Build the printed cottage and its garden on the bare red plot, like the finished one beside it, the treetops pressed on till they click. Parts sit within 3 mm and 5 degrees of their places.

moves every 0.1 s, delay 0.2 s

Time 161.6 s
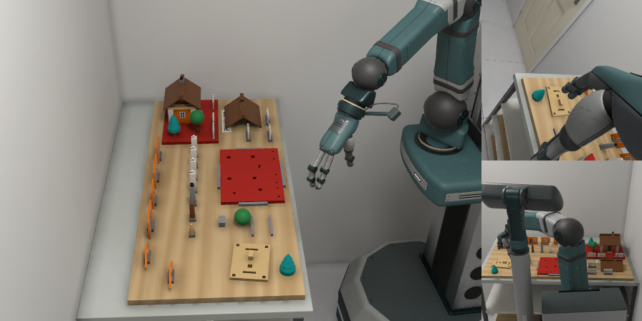C536 R553722547500600499426500432096t515488623i521606624m504606625e634651629

hold
Rm500498500
Ri498500500m500481499
Ri496500500m500456485
Ri495500500m501445462
Rm502459456
Ri498500500m502483469
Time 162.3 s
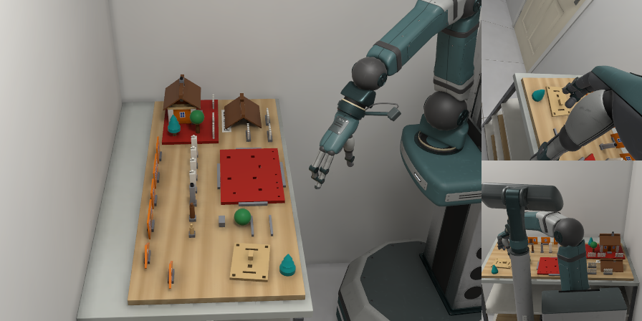C536 R553722547500600499426500432086t515488623i518605624m504572617e634651629

hold
Rm500499494
Rm500500496
R500498500m500500497
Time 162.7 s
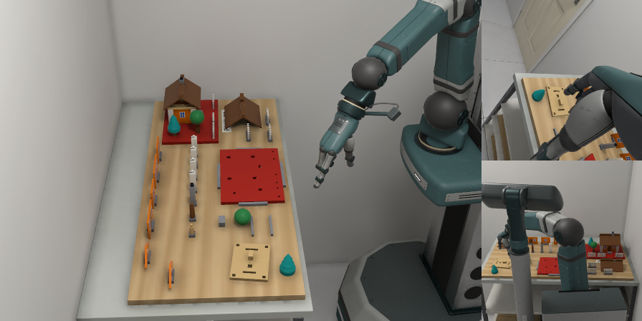C536 R553722547500600499426500432072t515488623i516605624m506544578e634651629

R500494500e500494500
R500489500e500488500
R500483500e500482500
R500478500e500480500
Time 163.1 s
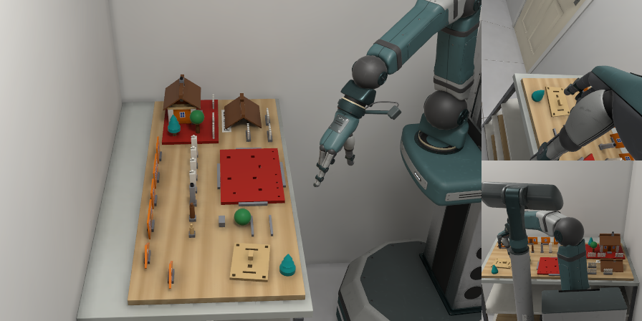C536 R553721547501600499426500432072t515488623i516605624m506544575e634651629

R500473500e501478501
R500473500e501478501
R500477500e500478500
R500479500e500478500
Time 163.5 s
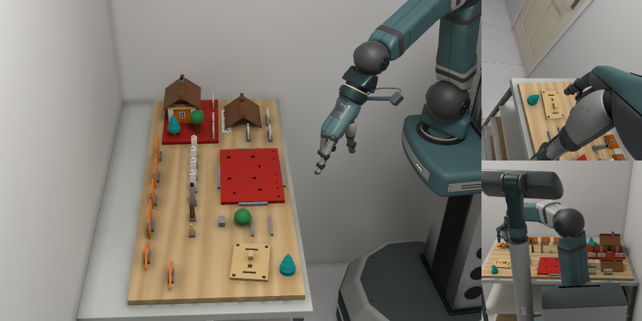C536 R553711547500600499426500432072t515488623i516605624m506544575e635643629

R500479501e500478500
R500477501e500478500
R500479500e500478500
R500479500e500478500
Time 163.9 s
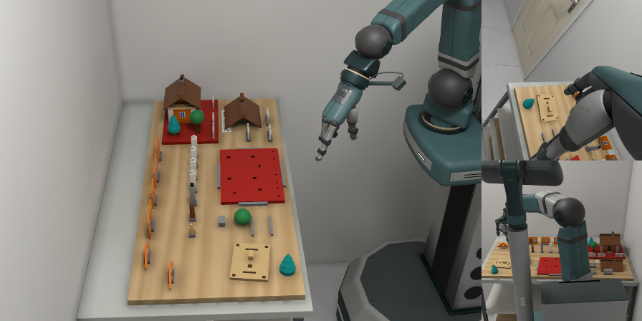C536 R553702547500600499426500432072t515488623i516605624m506544575e635634629

R500478500e500478500
R500478500e500478500
R500478500e500478500
R500479500e500478500
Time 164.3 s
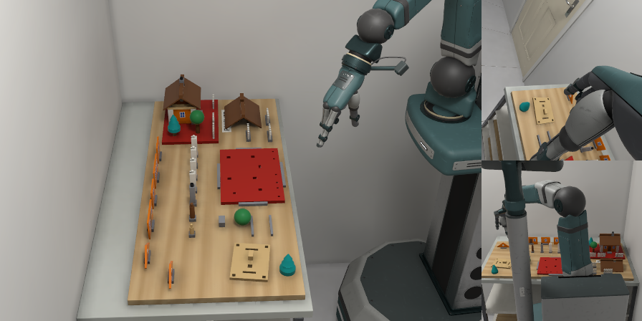C536 R553693547500600499426500432072t515488623i516605624m506544575e635625629

R500477500e500478500
R500479500e500478500
R500478500e500478500
R500479500e500478500
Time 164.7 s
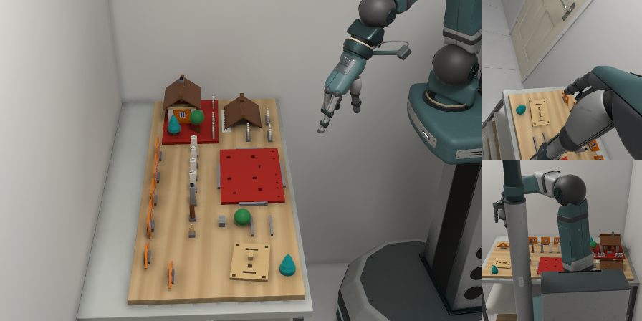C536 R553684547500600499426500432072t515488623i516605624m506544575e635616629

R500478500e500478500
R500481501e500478500
R500485501e499479499
R500491500e499486499
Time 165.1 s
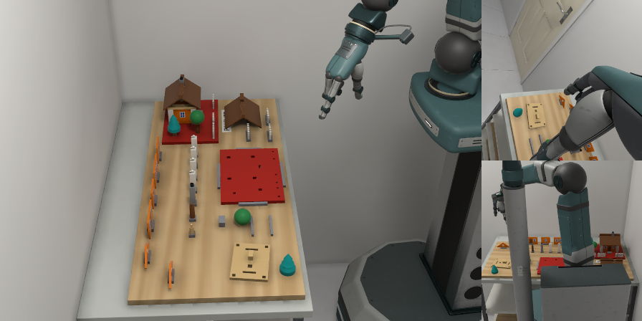C536 R553675547500600499426500432072t515488623i516605624m506544575e635607629

hold
hold
hold
hold
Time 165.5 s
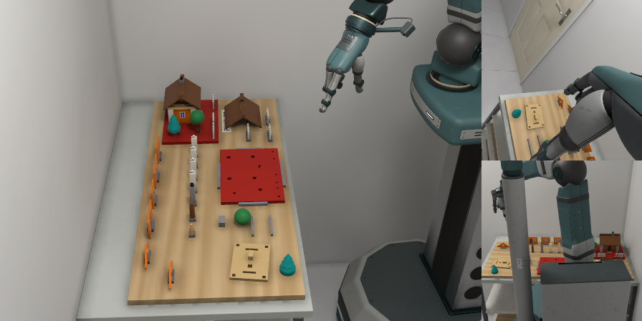C536 R553672547501600499426500432072t515488623i516605624m506544575e634601629

hold
R510510477501493501500t500509501i500491501
R521522454501487502500t500512501i500489501
R529529442501484502500t500514501i500486501
R533529443501484502500t500512500i500487500
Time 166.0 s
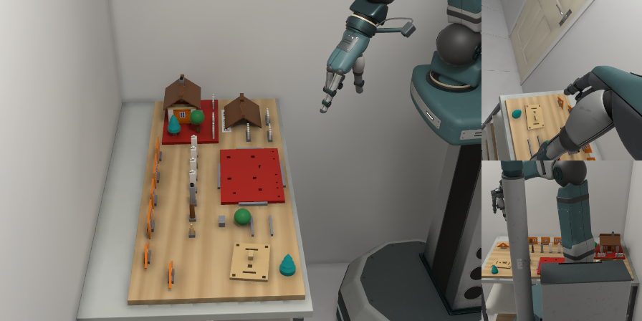C536 R554673544500600499429500430068t515490624i516603625m506544575e633601628

R538528446501484502500t500513500i500487500
R541529448501484502500t500513500i500488500
R545531449501484502500t500512500i500488500
R547531452500484502500t500510500i500488500
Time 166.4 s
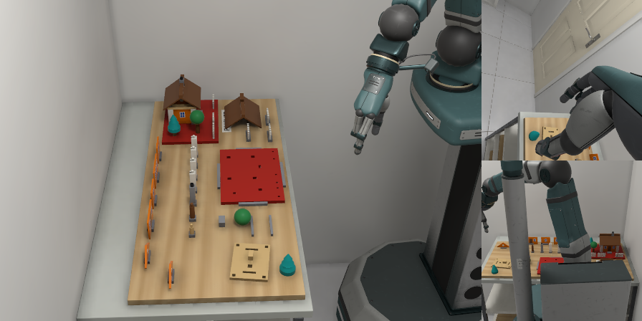C536 R566685522497600502446500416042t515507624i516585625m506544575e628604616

R550530456500485502500t500509500i500490500
R552531459500485502500t500509500i500495500
R554532462500485502500t500503499i500495499
R556532465500485502500t502522494i503476493m500500497
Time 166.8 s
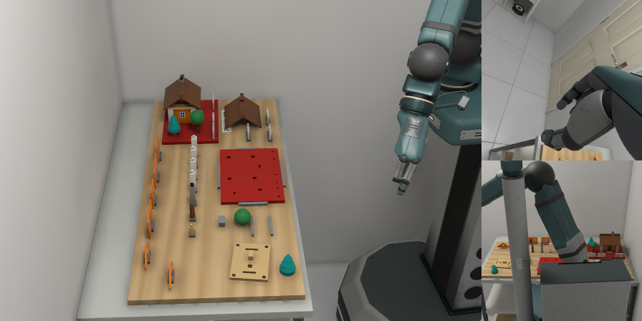C536 R583697503494600502466500406022t515520624i516570625m506544575e627608603

R558532469500485502500t500506499i500493499m500500499
R559532472499485502500t502522493i503482493m500500498
R561533476499486502500t499491503i498514504m500500502
R562533479500486502500t499489503
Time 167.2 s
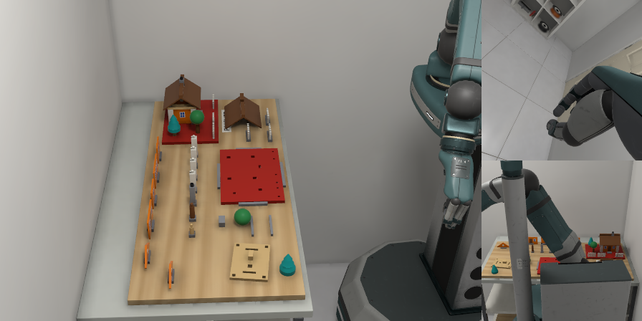C536 R604710489491600502486500401000t516536622i517554622m506544573e630614591

R562534482500486502500
R559532486499487502500
R540520492499492501500
R518507497
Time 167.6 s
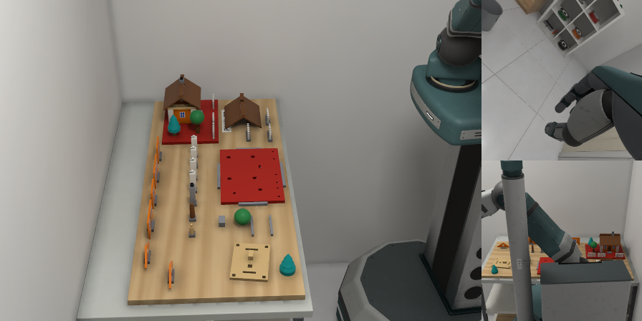C536 R628724480487599500506501400012t515528624i516566626m506544575e636621581

hold
R501500500500500500500
R501500500
B501500495
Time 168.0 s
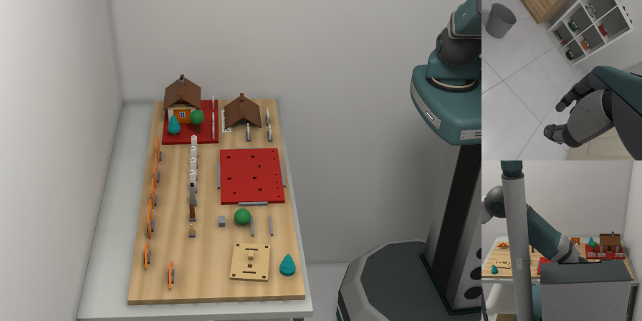C536 R638729478487599498514500401014t515526624i516567626m506544575e640624577

B503500486
B506500474
R498500501 B508500463
B510500454
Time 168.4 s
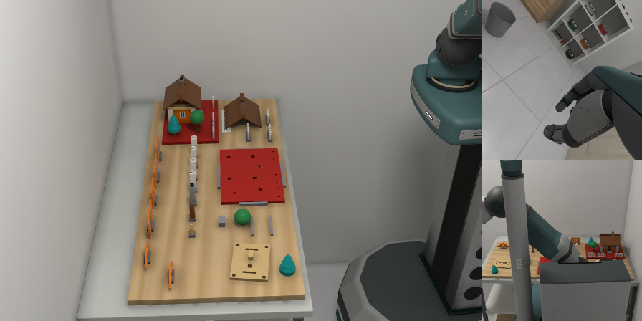C536 R635729478487599499512500401014t515526624i516567626m506544575e639624578

B512499445
R499499500 B514499437
B515499430
B516499425
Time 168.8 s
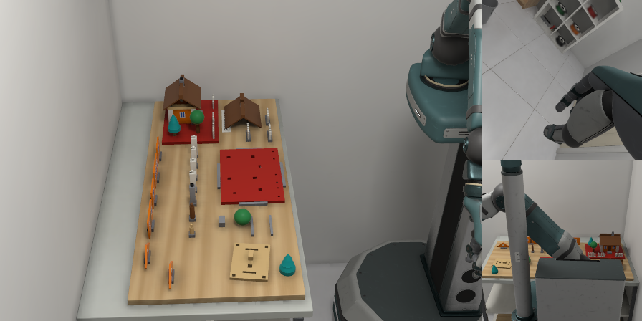C536 R612729482486599500500500400014t515526624i516567626m506544575e627624580

R500500501 B518499420
B519499416
B519498414
B518498414
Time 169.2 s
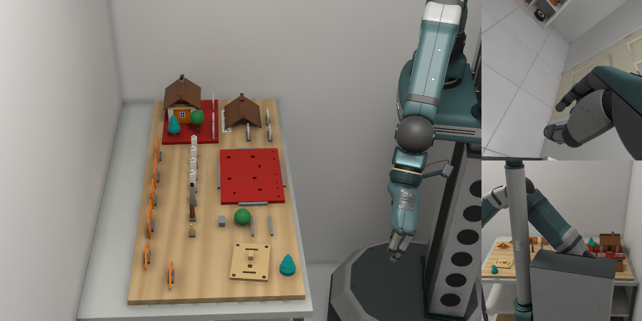C536 R573729494487599503479500402014t515526624i516567626m506544575e609624587

B518498415
B518498419
B518499422
B516499427
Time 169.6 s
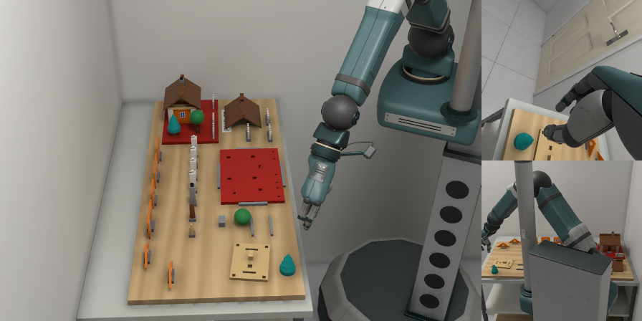C536 R533729519488599506456500410014t515526624i516567626m506544575e591624600

B515499433
B513499439
B511499449
R500500500 B509499458
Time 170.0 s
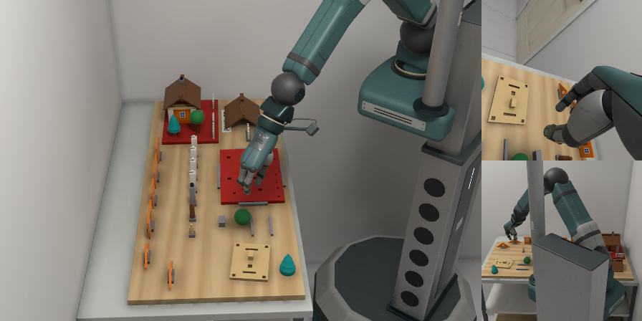C536 R504729548490599509438500422014t515526624i516567626m506544575e577624615

R501499499 B507499468
R501499499 B505499478
B502500489
R501500499
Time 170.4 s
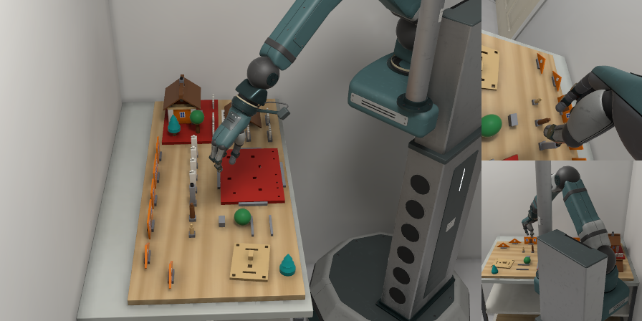C536 R490729567491599510429500430014t515526624i516567626m506544575e571624625

B500500499
B501500497
B501500495
B502500493
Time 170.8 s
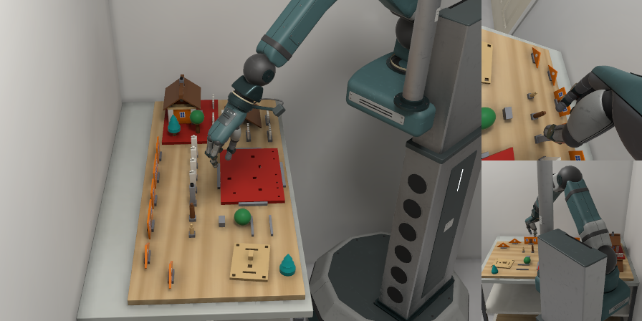C536 R488729570491599510427500431014t515526624i516567626m506544575e570624626

B502500491
B502500490
B502500489
B503500488
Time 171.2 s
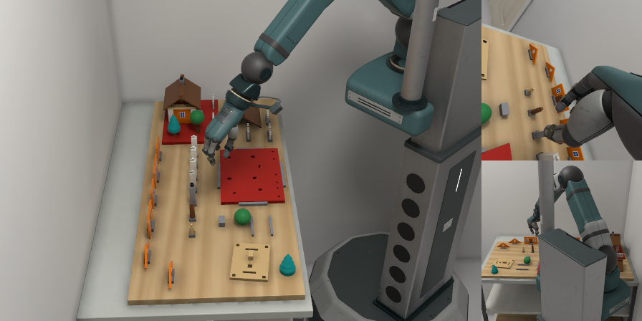C536 R486729573491599510426500433014t515526624i516567626m506544575e569624628

B503500486
B503499485
B503499484
B504499484
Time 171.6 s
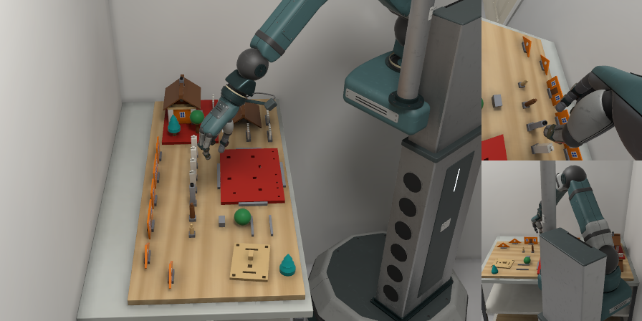C536 R483729579491599510424500435014t515526624i516567626m506544575e568624631

B504499483
B504499483
B504499482
B504499482
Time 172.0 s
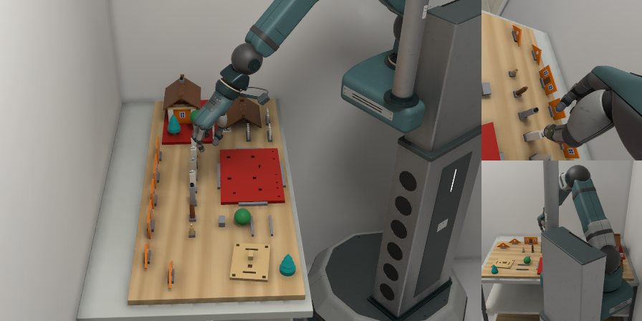C536 R479729587492599511421500439014t515526624i516567626m506544575e566624635

B504499481
B504499481
B504499481
B504499482
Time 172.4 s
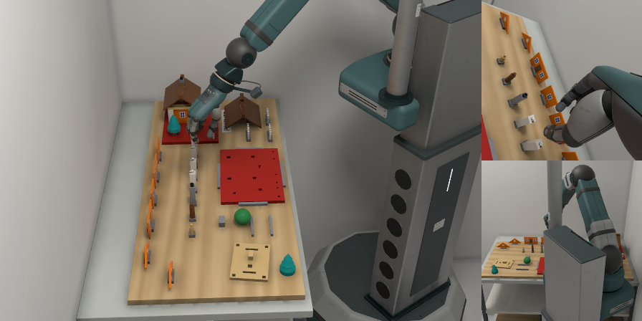C536 R475729596493599511418500443014t515526624i516567626m506544575e564624639

B504499483
B504499483
B503499483
B503499484
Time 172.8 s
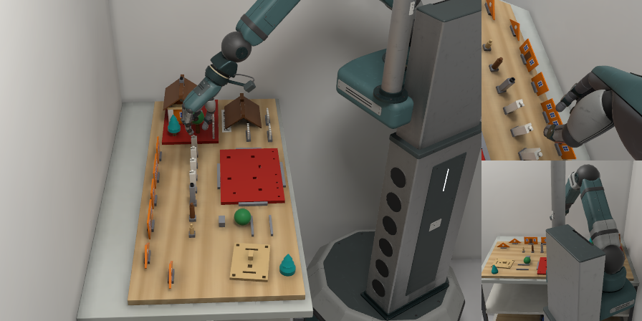C536 R471729606493599511415500448014t515526624i516567626m506544575e563624644

B503499485
B503499486
B503499487
B503499488
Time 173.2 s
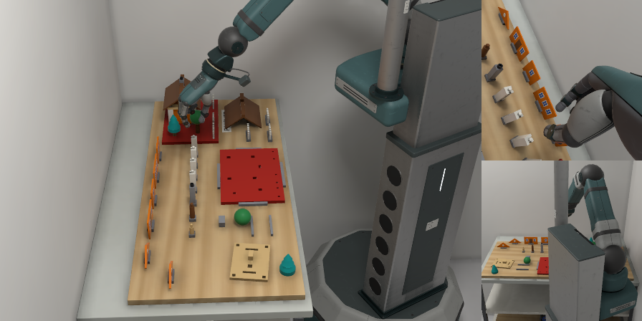C536 R468729614494599512413500451014t515526624i516567626m506544575e562624648

B502499490
B502499491
B501499492
B501499494
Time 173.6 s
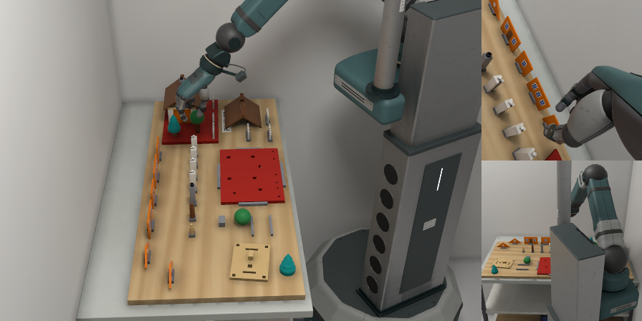C536 R466729621494599512411500454014t515526624i516567626m506544575e561624651

B501499496
B501499497
hold
hold
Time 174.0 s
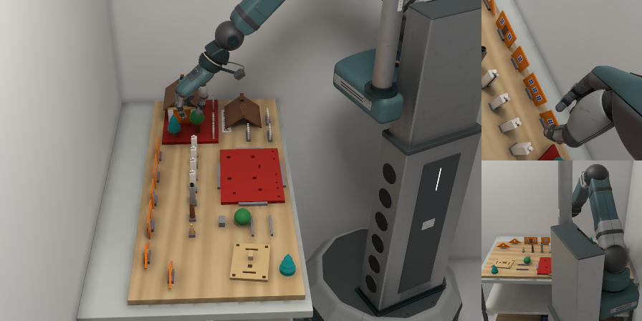C536 R466729624494599512410500456014t515526624i516567626m506544575e561624653

B500500500
hold
hold
hold
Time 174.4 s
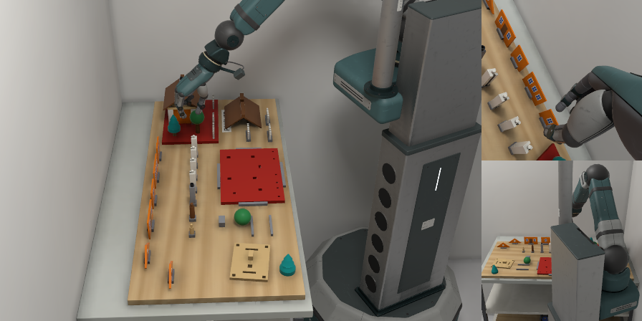C536 R465729624494599512410500456014t515526624i516567626m506544575e561624653

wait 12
B500500496
B499500485
B498500469
R500500501 B497500453
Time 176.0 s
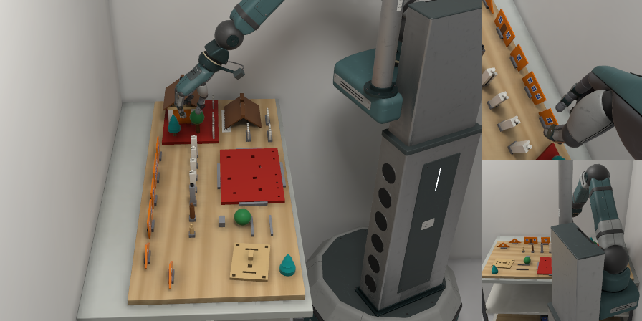C536 R465729625494599512410500457014t515526624i516567626m506544575e561624653

R500500502 B497500440
B497500430
B496500425
B495500423
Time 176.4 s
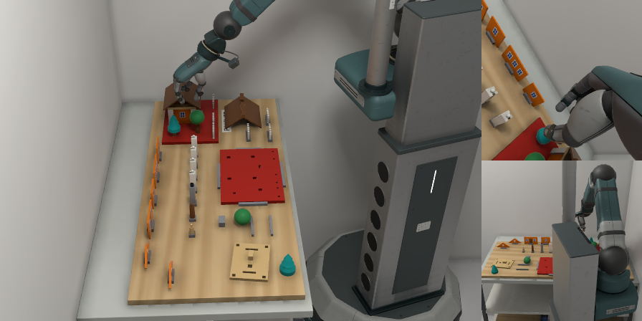C536 R463729647496599513405500470014t515526624i516567626m506544575e561624660

R501499500 B495500424
B496500428
R500500501 B496500436
B497500448
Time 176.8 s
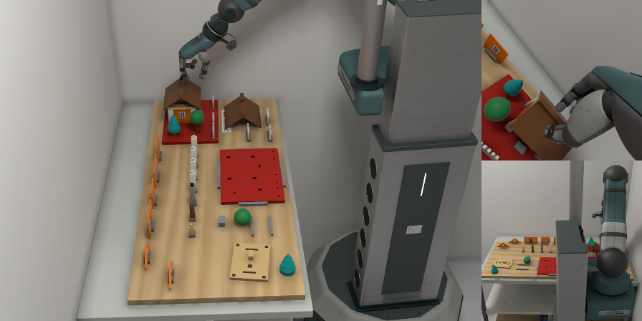C536 R465729679499599514400500490014t515526624i516567626m506544575e564624672

R500500499 B497500462
R500499499 B498500478
B496500493
R500500498 B488500503
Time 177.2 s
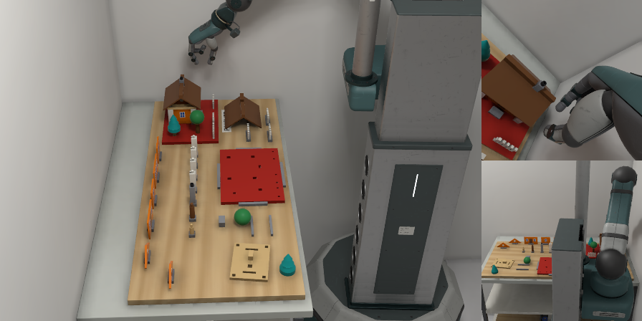C536 R470729700501599513400500504014t515526624i516567626m506544575e568624680

B474500508
B459500507
B448500507
B440500509
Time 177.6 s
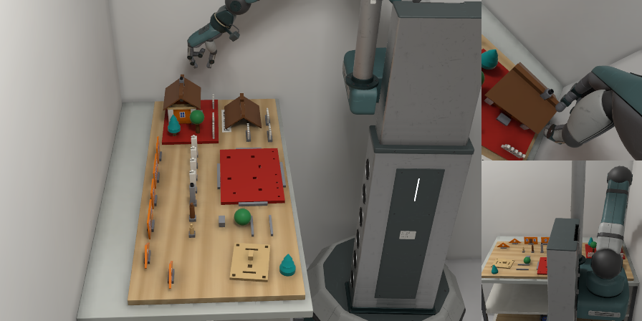C536 R469729691501599513400500502014t515526624i516567626m506544575e567624674

B436500512
B435500512
R500499500 B439500513
B447500511
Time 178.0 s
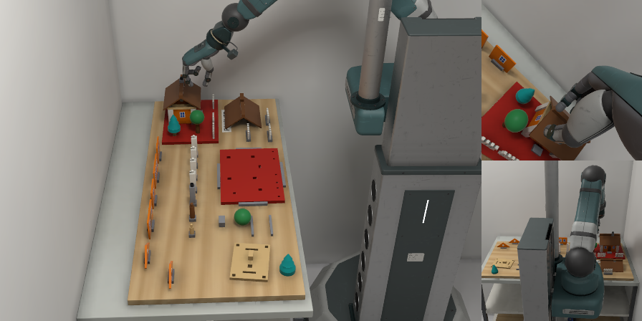C536 R468729661500599513400500499014t515526624i516567626m506544575e566624649

B458500510
B471500507
B486500503
hold
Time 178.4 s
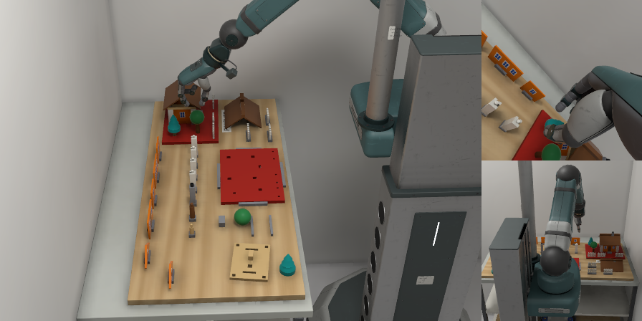C536 R467729635500599514400500496014t515526624i516567626m506544575e566624625

hold
hold
hold
hold
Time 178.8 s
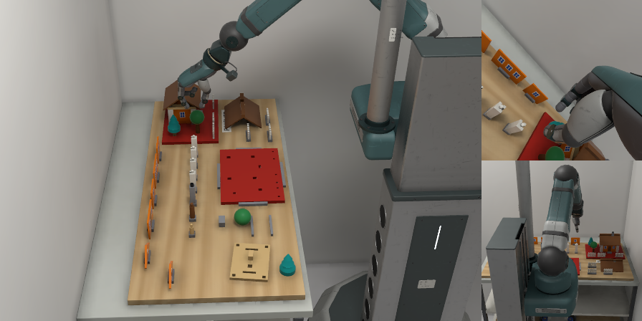C536 R467729634500599513400500496014t515526624i516567626m506544575e566624622

hold
hold
hold
R498520501
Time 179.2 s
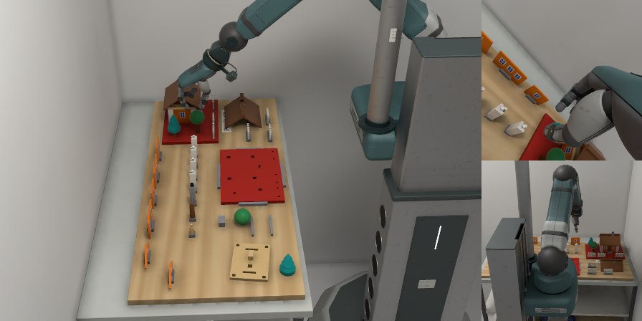C536 R467729633500599513400500496014t515526624i516567626m506544575e566624622

R495542503
R495558503
R498557501
R501546500
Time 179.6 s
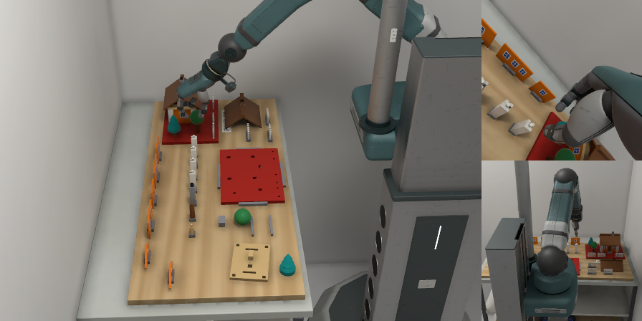C536 R466740634500599514400501496014t515526624i516567626m506544575e562628622

R501532500
R500516500
R501506500
hold
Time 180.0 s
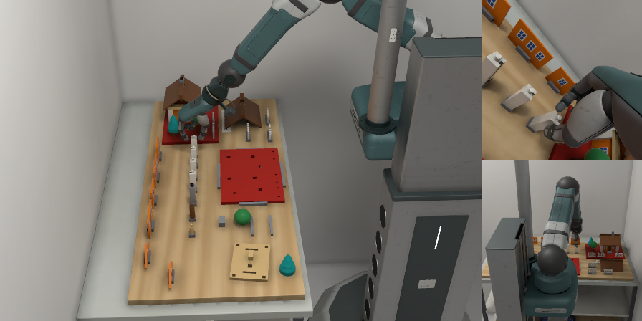C536 R465757634500599514400501496014t515526624i516567626m506544575e554639623

hold
Rt500506500i500493500
hold
Ri500492499
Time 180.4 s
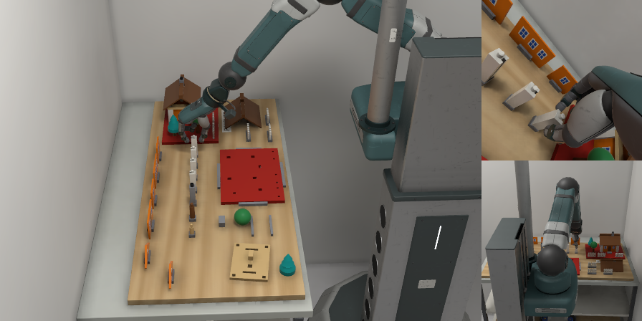C536 R466758634500599514400500496014t515526624i516567626m506544575e553640624

Rt500505500i501492499
Rt500502500i501495500
Rt500503499i500497499m500500498
R500498500m500500497
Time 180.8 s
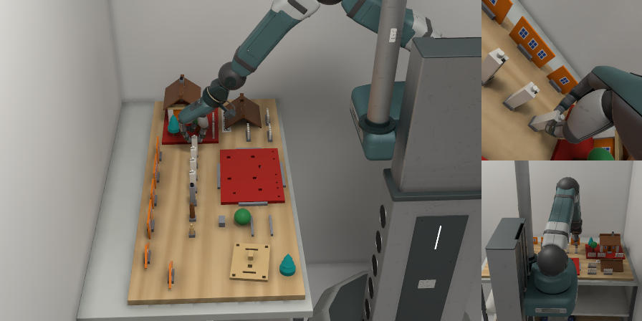C536 R466758634500599514400500496005t515531625i516560626m506544575e553640624

R500490500m500500497
R500481500498502499500m500500497
R503478501492511496500
R506482501485521492500
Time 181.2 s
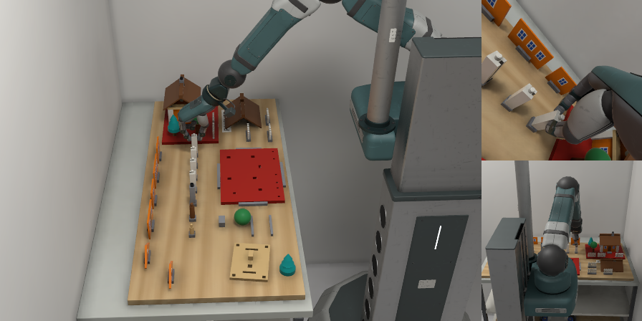C536 R465756634500599514400500496005t515531624i516559626m506544572e554639623

R507489502481528490500
R508496502481531489500
R508500502482532488500
R509501502484533488500
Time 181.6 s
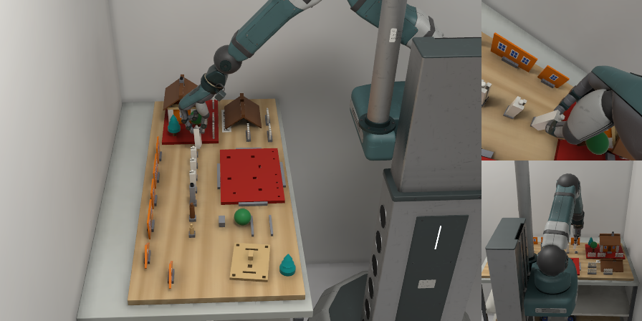C536 R468749634511599491404513525005t515531624i516559626m506544570e556635624

R509501502485534488500
R510501501487534488500
R511501501488535487500
R511501500490535487500
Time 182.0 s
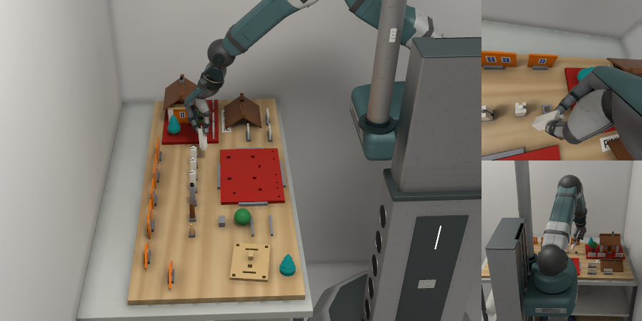C536 R472749633516591462429537560005t515531624i516559626m506544570e556637626

R511501500492536487500
R511500500493536487500
R511500499495536486500
R512500498497535485500
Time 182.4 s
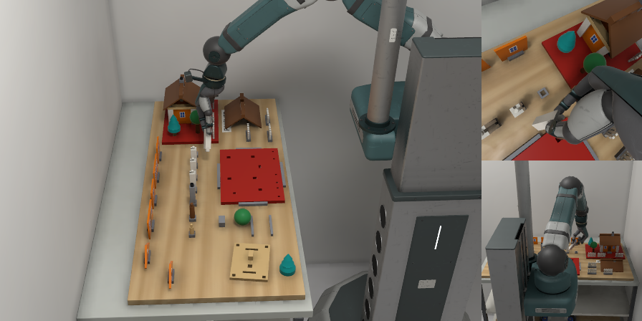C536 R476749632507582444473556578005t515532624i516559626m506544570e554638627

R512500498499535485500
R512500498501535484500
R511499497503535484500
R511499496505535484500
